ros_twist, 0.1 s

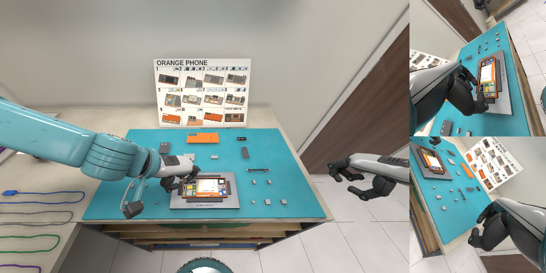R 331 -358 115, -2 3 -100, 88 47 -1, 6, tips 18 32 106, 18 62 108, 6 44 74. L 357 65 73, 0 0 -100, -54 84 0, 13, tips 17 -27 106, 17 -67 108, 6 -43 74. Base. Head 0 46. Camera 168 0 466, 70 0 -72, 0 -100 0

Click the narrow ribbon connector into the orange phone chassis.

right_twist: {linear: {x: 0.172, y: 0.137, z: -0.081}, angular: {x: 0.08, y: 0.04, z: -0.54}}
right_gripper: {position: 0.002}
right_thumb: {thumb_x: -0.002, thumb_y: -0.029, thumb_z: 0.028}
right_index: {index_x: -0.010, index_y: 0.047, index_z: 0.029}
right_middle: {middle_x: 0.000, middle_y: 0.000, middle_z: 0.030}
left_twist: {linear: {x: 0.039, y: 0.217, z: 0.031}, angular: {x: -0.03, y: 0.01, z: -0.15}}
left_gripper: {position: 0.013}
left_thumb: {thumb_x: 0.000, thumb_y: 0.000, thumb_z: 0.000}
left_index: {index_x: 0.000, index_y: 0.000, index_z: 0.000}
left_middle: {middle_x: 0.000, middle_y: 0.000, middle_z: 0.000}
cmd_vel: {linear: {x: 0.000, y: 0.000}, angular: {z: 0.00}}
head: {pan: 0.00, tilt: 0.00}
